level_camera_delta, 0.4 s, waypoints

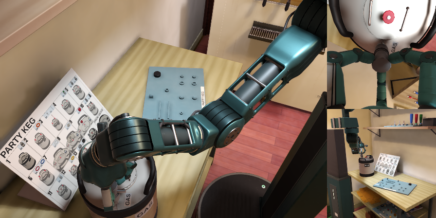R -122 616 314, 0 100 1, 93 0 -36, 29, tips 0 -23 135, 20 11 135, -19 11 135. Base. Camera 1705, 0 73 68, 100 0 0

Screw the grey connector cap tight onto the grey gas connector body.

R499501500501577500485t500503499i494494496m504495498 B500500500
